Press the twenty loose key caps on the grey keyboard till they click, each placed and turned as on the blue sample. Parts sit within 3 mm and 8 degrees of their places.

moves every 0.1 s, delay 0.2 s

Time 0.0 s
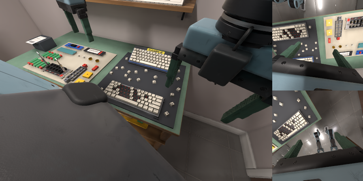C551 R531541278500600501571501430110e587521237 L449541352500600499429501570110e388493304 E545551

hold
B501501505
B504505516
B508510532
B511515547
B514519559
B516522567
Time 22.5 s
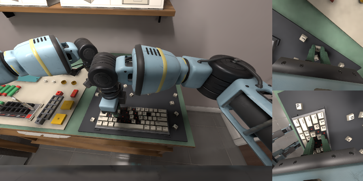C551 R480594297500600498511502599025e557545297 L454603338501600500473501596018e396539287 E500551

R500508499
hold
hold
R501497500500502500500 L501493499
R504491501500506500500 L503485497500501500500
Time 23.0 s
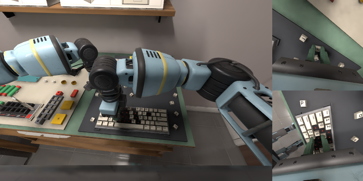C551 R481595294500600493511507599025e558547297 L454603338500600500473500596018e396539287 E500551

R514489505502513500500 L511477490501504500500
R527492508504521499500 L520476480500506501500e504485502
R543496513504529498500e542494499 L532481468500508501500e507486505
R556499517503534498500e554496496 L542489458499510500500e513491505
R564500519502536499500e561498490 L548496453499511500500
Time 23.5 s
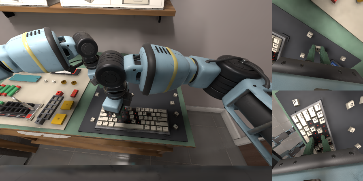C551 R487591295499600496529504596025e564545297 L458595333500600501478499598018e396534286 E500551

R566500520501537499500 L550500451499510500500
R567500520501537499500 L551501450500510500500
R565502520500536499500 L550503451500510500500
R560503518500533499500 L545505455499510499500e537500512
R551504516500528499500 L539506461499508499500
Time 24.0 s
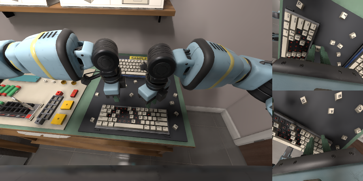C551 R520591305500600500582500557025e596544290 L483592308499600500496499600018e407532292 E500551

R536503511500520499500e526499483 L527504473500506500500
R521501507500512500500e514495490 L516502483500504500500
R509500504500505500500e507498495 L507501492
hold
hold
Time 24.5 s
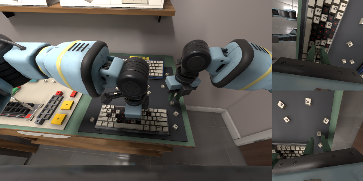C551 R543592312500600500599500517025e613544280 L500594291499600501509499600018e423531296 E500551

R500500500
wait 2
R500506499 L500502501500499500500
R500512499500501500500 L500503502
R501519499 L500503501500499500500
R501521500 L500503501
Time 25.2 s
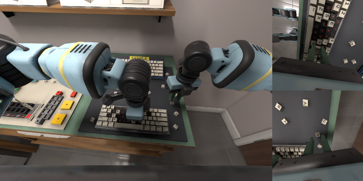C551 R545593313500600500599500515025e614544280 L501595290500600500509500600018e424532296 E500551

R501517500
R500511500
R500505500
hold
hold
